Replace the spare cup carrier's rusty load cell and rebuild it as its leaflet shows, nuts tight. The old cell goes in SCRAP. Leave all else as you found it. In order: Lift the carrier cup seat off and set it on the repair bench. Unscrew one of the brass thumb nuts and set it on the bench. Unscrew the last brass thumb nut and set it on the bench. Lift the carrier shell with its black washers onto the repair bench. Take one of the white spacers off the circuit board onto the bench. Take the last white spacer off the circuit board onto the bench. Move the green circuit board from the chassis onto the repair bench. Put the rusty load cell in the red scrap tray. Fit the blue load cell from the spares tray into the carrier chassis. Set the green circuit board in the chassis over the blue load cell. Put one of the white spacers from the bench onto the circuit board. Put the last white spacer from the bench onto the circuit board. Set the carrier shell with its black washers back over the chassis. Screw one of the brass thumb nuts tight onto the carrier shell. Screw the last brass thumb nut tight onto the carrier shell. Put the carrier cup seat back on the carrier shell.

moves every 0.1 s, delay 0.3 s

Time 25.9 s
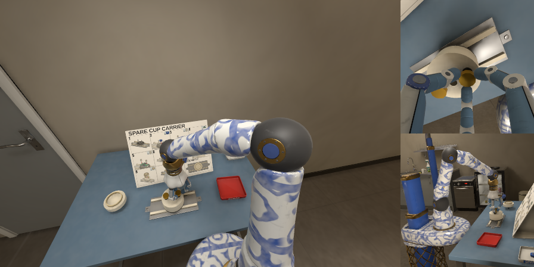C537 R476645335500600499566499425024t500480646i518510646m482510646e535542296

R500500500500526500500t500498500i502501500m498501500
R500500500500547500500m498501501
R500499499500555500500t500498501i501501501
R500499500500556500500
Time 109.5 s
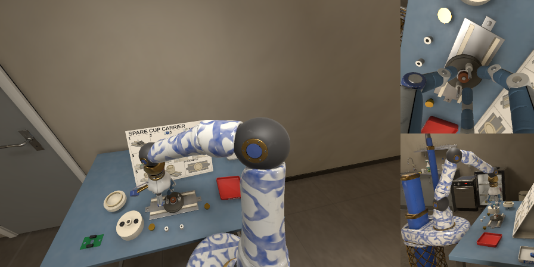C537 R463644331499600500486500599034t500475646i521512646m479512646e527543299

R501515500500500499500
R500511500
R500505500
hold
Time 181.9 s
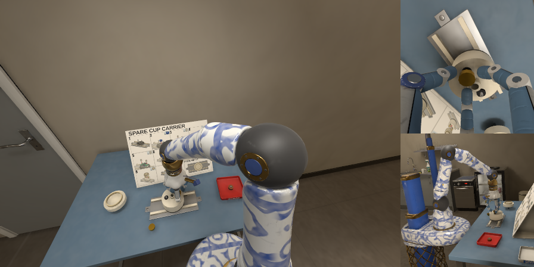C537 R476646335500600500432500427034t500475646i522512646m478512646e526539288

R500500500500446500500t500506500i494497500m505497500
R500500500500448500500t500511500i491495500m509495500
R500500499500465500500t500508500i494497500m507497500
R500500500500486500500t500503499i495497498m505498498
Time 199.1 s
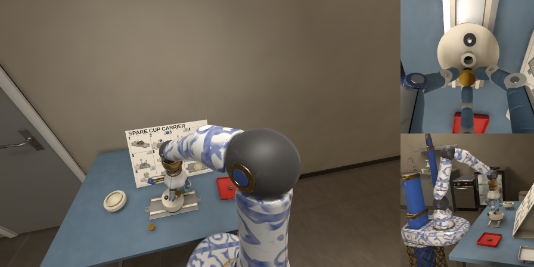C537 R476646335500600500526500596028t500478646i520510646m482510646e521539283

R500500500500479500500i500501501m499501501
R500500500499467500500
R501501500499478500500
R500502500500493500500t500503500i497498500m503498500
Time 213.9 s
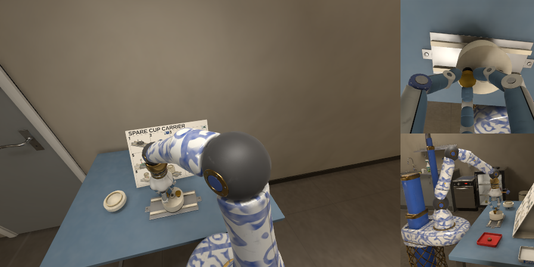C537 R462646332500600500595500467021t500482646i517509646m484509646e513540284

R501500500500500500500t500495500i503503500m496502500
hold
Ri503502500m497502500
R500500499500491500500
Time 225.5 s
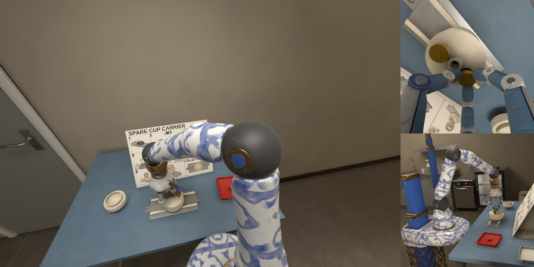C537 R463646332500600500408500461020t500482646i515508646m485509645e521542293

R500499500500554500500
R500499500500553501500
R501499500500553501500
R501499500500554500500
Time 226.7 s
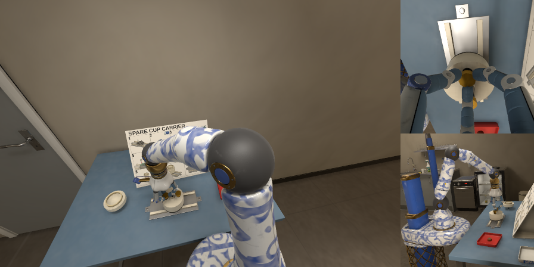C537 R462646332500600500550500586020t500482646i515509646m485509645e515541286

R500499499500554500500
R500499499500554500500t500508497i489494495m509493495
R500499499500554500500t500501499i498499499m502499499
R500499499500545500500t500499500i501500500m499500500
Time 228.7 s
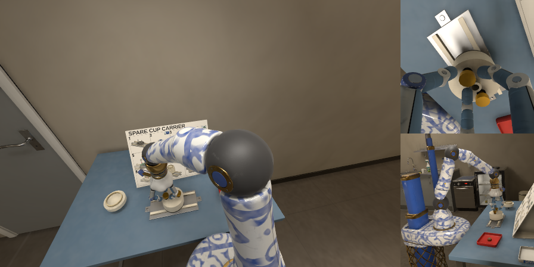C537 R463646332500600500568500573034t500475646i522513646m478513646e514540285

R500500500500446500500
R500500500499446500500
R500500500500446499500e506502508
R500500500500446500500
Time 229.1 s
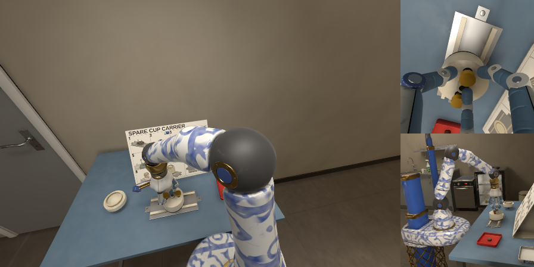C537 R462646332500600500491500600034t500475646i522513646m478513646e516540287

R501500500500447500500
R500500500500447500500
R500499500500447500500
R500499500500446500500
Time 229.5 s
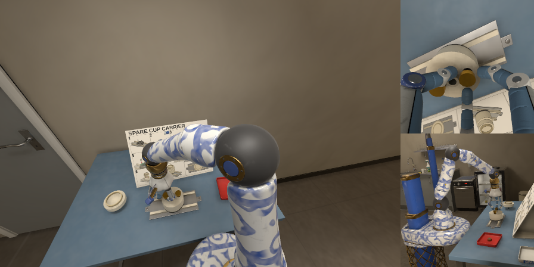C537 R463646332500600500420500560034t500475646i522513646m478513646e518541289

R500500500500446500500
R500500500500446499500
R500500500500447499500
R500500500500446500500
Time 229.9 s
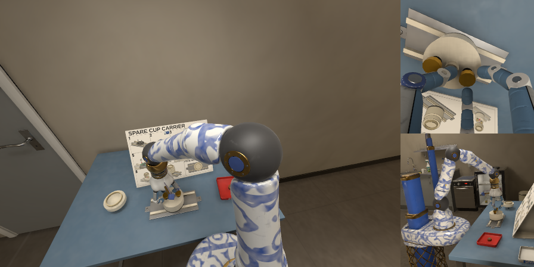C537 R463645332500600500402500482034t500475646i522513646m478513646e520541291

R500500500500446500500
R500500500500447500500
R500499500500446500500
R500499500500447500500t500504500i497498500m503498500
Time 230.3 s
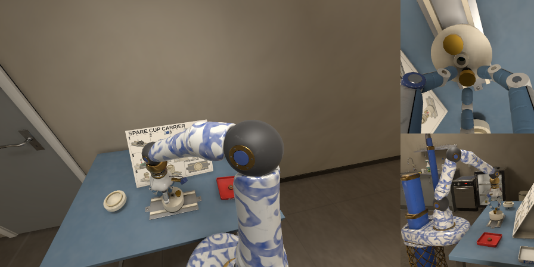C537 R463645332500600500447500415034t500475646i522513646m478513646e522542295

R500500500500447500500t500509500i492495500m508495500
R500500500500455500500t500501500i498499499m502499499
R500500499500477500500t500505498i491495497m509495497
R500500500500494500500t500511495i486492493m514492493
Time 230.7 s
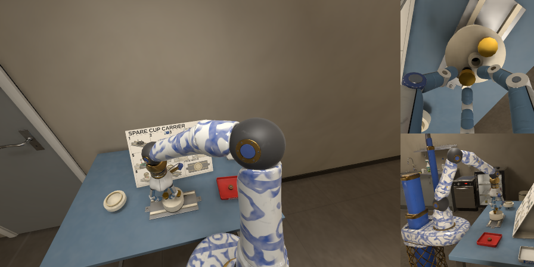C537 R462645332500600500527500404031t500477646i520512646m479512646e526544299

R500500500i486492493m514492493
Rt500509496i488493494m511494494
R500500500500509500500m512494494
R500500500500530500500m512493494
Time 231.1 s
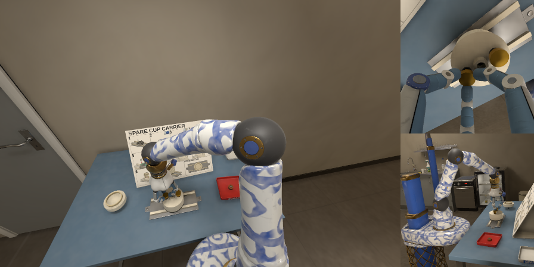C537 R463645332500600500556500417021t500482645i516509646m484509645e528545302

R500500500500547500500t500509496i487493493
R500500500500553500500t500510495i485492492m513491492
R500500500500554500500t500512494i483491490m515490491
R501500500500554500500t500513494i482491490m516490491
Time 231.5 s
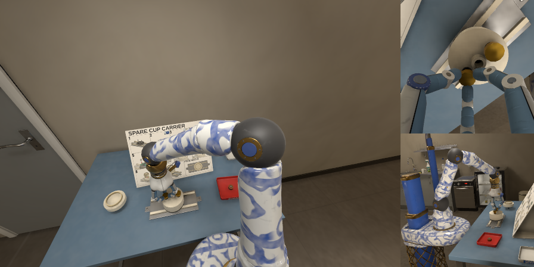C537 R463645332500600500527499404020t500482645i516509646m485509645e526544300

R501500500500553500500
R500500500500553500500i483491491
R500500500500554500500
R500500500500553500500
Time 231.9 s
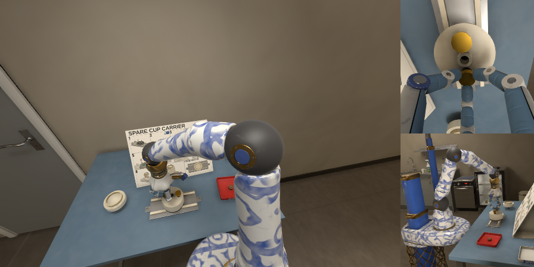C537 R463645332500600500448500415020t500482645i515509645m485509645e523542295

R500500500500553500500
R500500500500553500500
R500500500500553500500
R500500500500555500500
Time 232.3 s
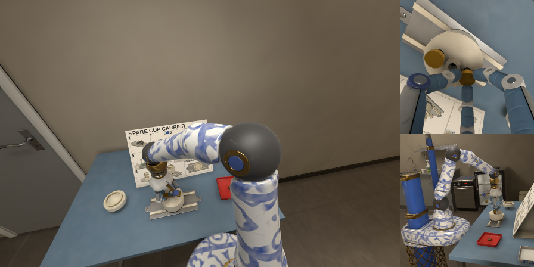C537 R463645332500600500404500471020t500482645i516509645m485509645e520541292

R500500500500554500500
R500500499500553500500
R500500499500554500500
R500500500500554500500
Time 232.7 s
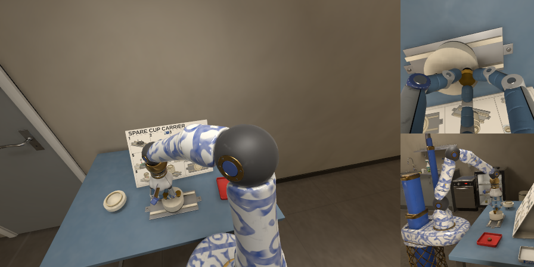C537 R462645332500600500420500560020t500482645i515509645m485509645e518541289

R500500500500554501500
R500500500500554501500
R500500500500554500500
R500500500500553500500
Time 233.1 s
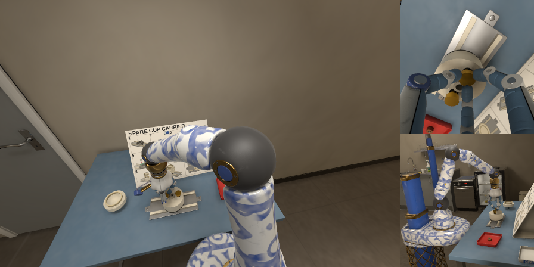C537 R463646332500600500490500600020t500482645i515509645m485509645e516541287

R500500500500554500500
R500500500500554500500
R500500500500554500500
R500500500500553500500
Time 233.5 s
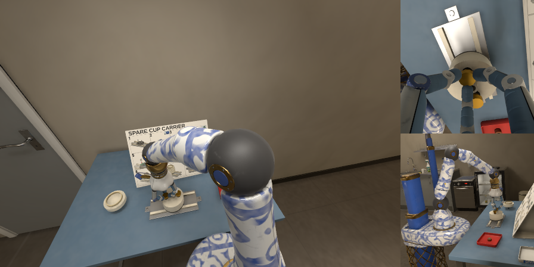C537 R463646332500600500567500574020t500482645i515509645m485509645e515540286

R500500500500553500500t500507497i489494495m510493495
R500500500500554500500t500501499i498499499m502499499
R500500500500546500500t500499500i501500500m499500500
R500500500500524500500t500499500i501501500m499501500
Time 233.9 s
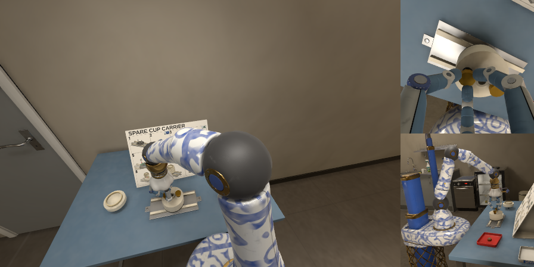C537 R463646332500600500600500501020t500482645i515509645m485509645e513540284

Rt500498500i501501500m498500500
Rt500498500i502502500m498501500
R500500500500500500500t500497500m497501500
Rt500498500i502502500
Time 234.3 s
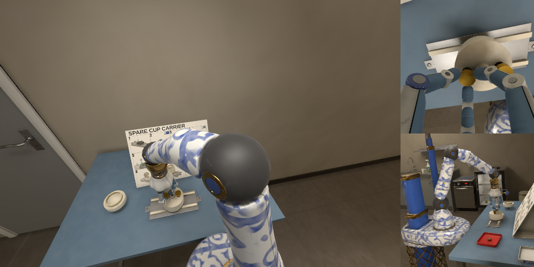C537 R463645332500600500587500450024t500480646i518510646m483511646e512540283

R500500500500491500500t500498500i502501500m497501500
R500500500500470500500t500498500i502501500
R500500500500453500500t500498501m498501501
R500500500500447500500
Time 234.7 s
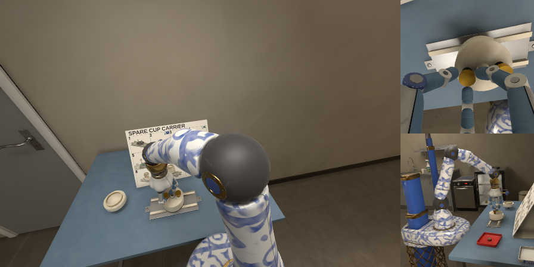C537 R463646332500600500588500452029t500477646i519512646m481511646e512540283

R500500500500447500500i501501501
R500499500500446500500
R500499500500446500500
R501500500500447500500
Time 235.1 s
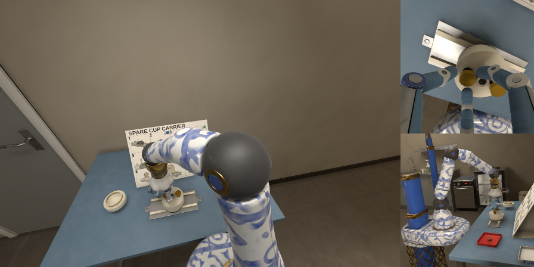C537 R462646332500600500598500519034t500475647i521512646m478512647e513540284

R501500501500447500500
R500500500500446500500
R500500500500446500500
R500500500500446500500e506500507
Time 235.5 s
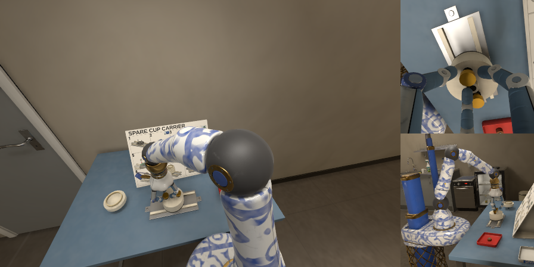C537 R463646332500600500560500580035t500475647i522513647m478513647e514540285

R500500500500447500500
R500500500500447500500
R500500500500447500500
R501500500500446500500
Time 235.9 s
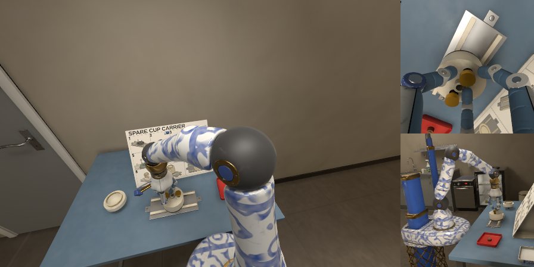C537 R463646332500600500471500596035t500475647i522513647m478513647e516541288

R500500500500446500500
R500499500500446500500
R500499500500446499500
R500500500500446499500
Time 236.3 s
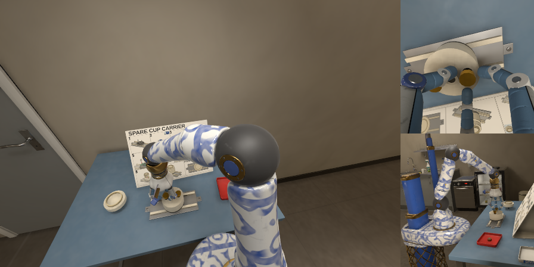C537 R463646332500600500410500544035t500475647i522513647m478513647e518541289

R500500500500447500500
R500500500500447500500
R500500500500446500500t500505500i495497500m504498500
R500500500500447500500t500510500i491494500m509495500
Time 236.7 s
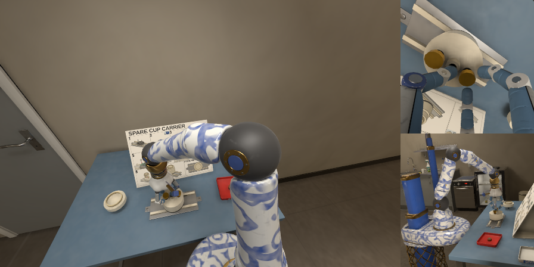C537 R463646332500600500407500463035t500475647i522513647m478513647e520541292

R501499500500456500500t500503499i496497498m504498498
R500499500500476500500t500501500i498499500m502499500
R500500500t500505498i495497497m505497497
Rt500511496i487492494m513493494
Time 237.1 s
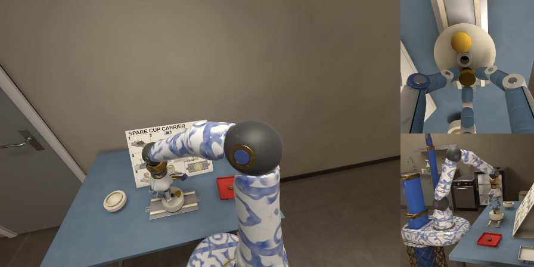C537 R463646332500600500462500407024t500481647i517510647m483510647e523542295

Rt500512495i484491492m515492493
R500500500500509500500
R500500500500531500500t500511495m514492493
R500500500500549500500i485491492m514492493
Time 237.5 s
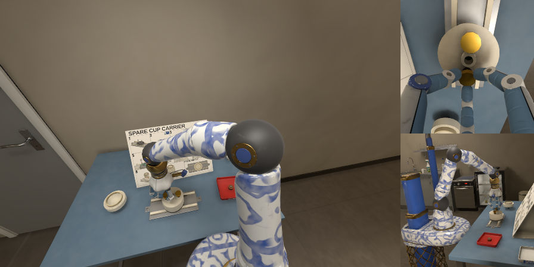C537 R463646332500600500475500403021t500482646i516509646m484509646e523543296

R500500500500554500500t500513494i483490491m516491491
R500500500500555500500t500515493i481490489m518490490
R500500500500556500500i480489489m518489490
R500500500500556500500
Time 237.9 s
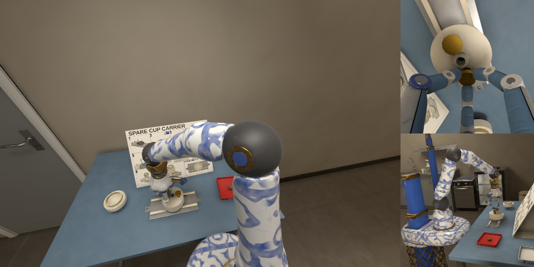C537 R463646332500600500437500422020t500482646i516509646m485509646e522542294

R500500500500555500500
R500500500500555500500
R500500500500556501500
R500500500500555501500
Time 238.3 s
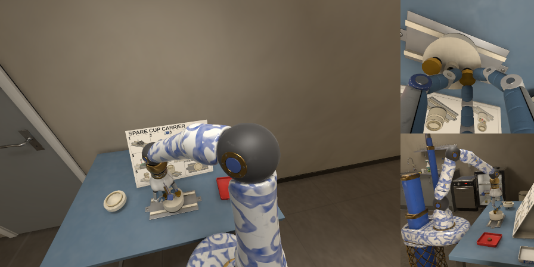C537 R463646332500600500400500507020t500482646i516509646m485509646e519541291

R500500500500555500500
R500500500500556500500
R500500500500555500500
R500500500500555500500
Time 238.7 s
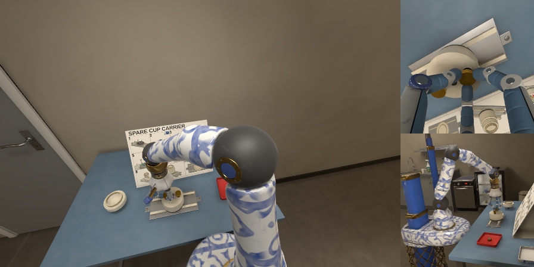C537 R463646332500600500440500580020t500482646i516509646m485509646e517541288

R500500500500556500500
R500500500500556500500t500509496i487494494m511493494
R500500500500556500500t500502499i497500499m501498499
R500500500500546500500t500499500i499502500m498499500
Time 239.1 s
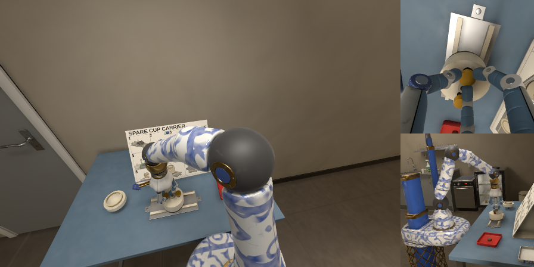C537 R463646332500600500521500598020t500482646i516508646m485509646e515541287

R500500500500525500500t500498500i500504500m497498500
Rt500498500i500503500m497498500
Rt500498500i501502500m497500500
Rt500495500i504503500m495502500
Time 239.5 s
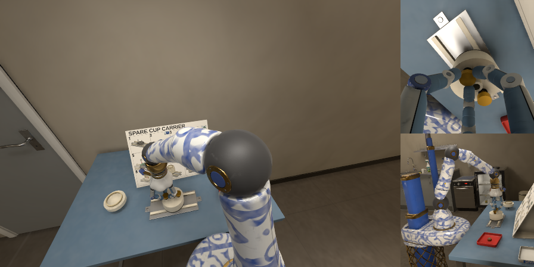C537 R463646332500600499581500558023t500481646i518508647m484512646e514541285

hold
hold
Rt500499500i500501500m499500500
hold
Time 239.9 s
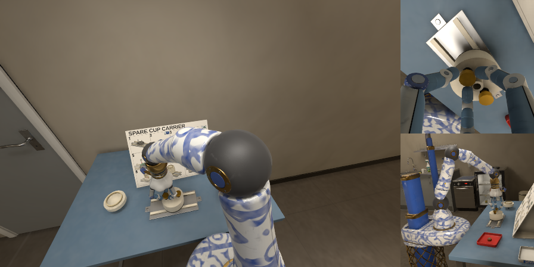C537 R463646332500600499583500556028t500478646i519510647m481511646e514541285

R500502500i499500500
Rt500506500i495497500m505497500
Rt500511500m509495500
R501500500i495497500m509495500
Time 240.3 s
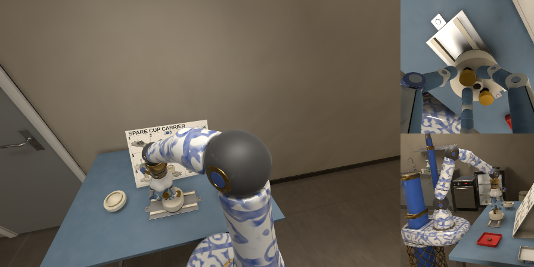C537 R462646332500600500583500556034t500475646i521512647m478512646e514541285

Rt500505500i495497500m505497500
Rt500507496i490494495m509495495
Rt500519490i477486485m522487485
Rt500528482i467481473m533481473
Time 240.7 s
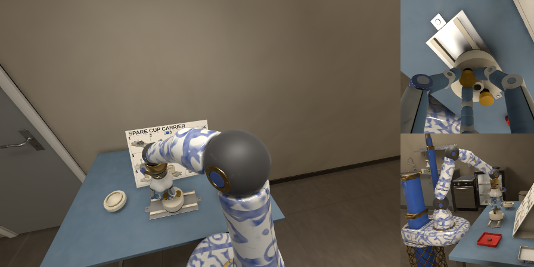C537 R463646332500600500583500556022t500482648i517510647m484510648e513541285

R500500500t500522488i475486483m525486483
Ri474485482m526485482
R500499500501500500500t500522488
hold
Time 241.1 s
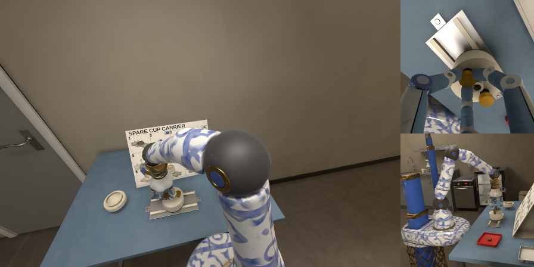C537 R463647332500600499583500556019t500483646i515509646m485508646e513541285

hold
R500499501500505500500
R501499501500512500500
R501499501500517500500t500524487i472484480m528484480
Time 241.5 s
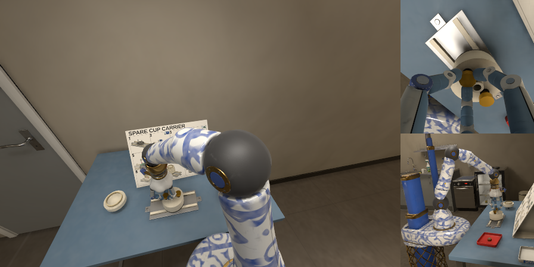C537 R463647332500600500583499556019t500483646i515509646m485508646e513541285

R500499501500519500500t500526484i468483476m530482476
R500499501500519500500t500529482i465482472m532479473
R500499501500518501500t500530480i463482470m533477471
R501499501500518501500i462484470
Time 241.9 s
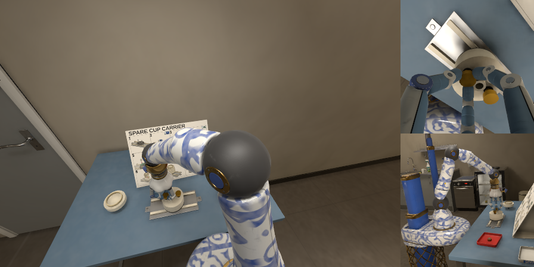C537 R463647332501600500592499540019t500483646i517507646m486510646e513541285

R501499501500519500500m531474471
R501499501500518500500
R501499502500517500500t500529481i460488470m528472471
R501499502500516500500
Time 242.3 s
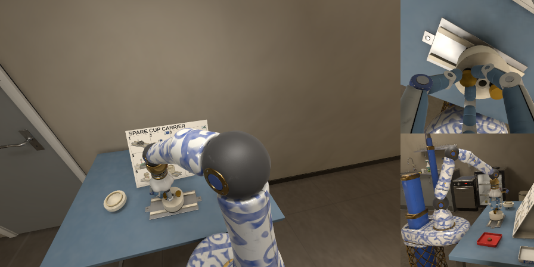C537 R463647332500600500599500513019t500484646i518504646m489512646e513540284

R501499501501516500500
R501499501501512500500i459489470m527470471
R501499501500508500500
R501499501500506500500t501529481i459490470m527469471
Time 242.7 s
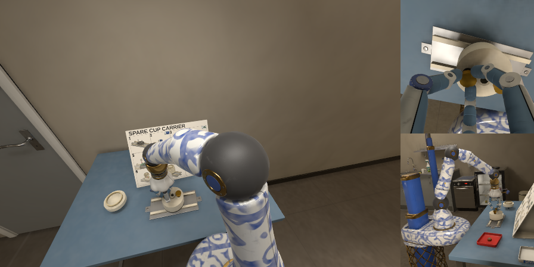C537 R463647332500600500600500492019t500484646i518504646m489513646e512541284

R501499501500505500500
R501499501500504500500t501529481i458491470m526468471
R501499501500505500500
R501499501500505500500t501529481i458492470m526468470
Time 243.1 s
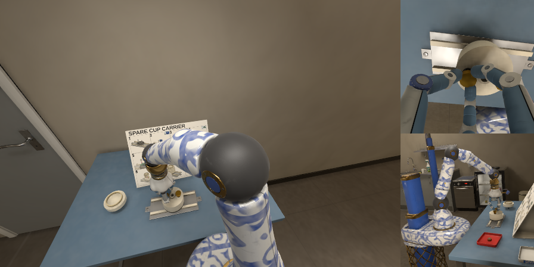C537 R462647332500600500598500479019t500484646i518504646m489512646e512540283

R501499501500504500500
R501499501500504500500t501529481i458493470m526467470
R501499501500504500500t501529481
R500500500500499500500t501529481m526466470
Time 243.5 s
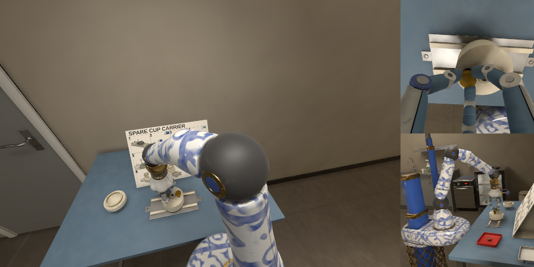C537 R462647332500600500596500473018t500484646i517505646m488512646e512540283

Rt501529481i458493470
Rt501529481
Rt501529481m527466469
Rt502529481i458493470
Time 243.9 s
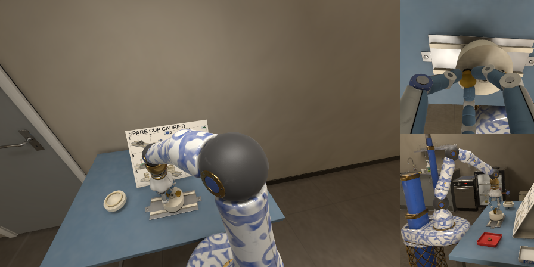C537 R462647332500600500596500473018t500484646i517506646m487511646e512541284

R501500500500500500500t501521488i468490479m525475478
R500500499500493500500t500507497i490498496m508492496
R502499498499488499500t500497501i501498500m501518504
R503499496499492500500t500495501i504498500m494522508
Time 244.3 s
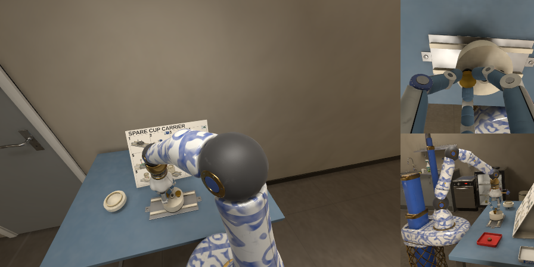C537 R462647332500600500596500474018t500484646i516507646m483505646e512541283

R503501497500497500500t500496501i503498500
Rt500496500i502498499m493520507
Rt500494500i504501499m486519507
Rt500494500i504503499m482523508
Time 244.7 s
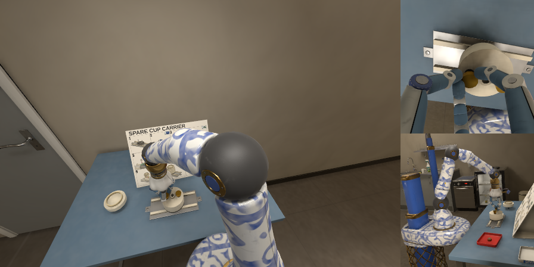C537 R462646333499600500599501485019t500483646i519510647m490492639e512541284

Rt500496501m481525509
Rt500498501i501502501m491518504
R500497500i499501501m501503501
R500494500m506496499
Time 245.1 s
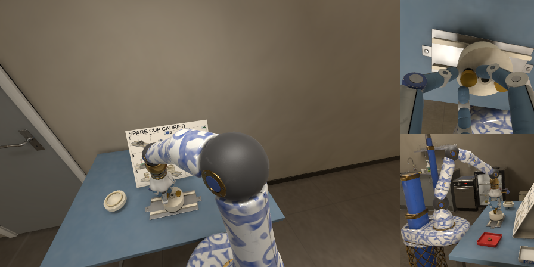C537 R462647332500600500599500486033t500476646i522511646m477509646e512541284

R500494500
R500495500
R500497500
hold
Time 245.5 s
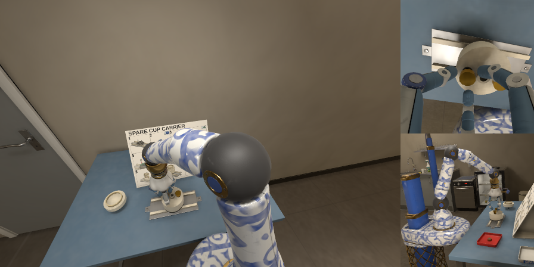C537 R462645332500600500599500486037t500475647i522512647m476516648e512540283

hold
R500500500500480500500i499500500m501499500
R501500500500459500500
R501499500500453500500
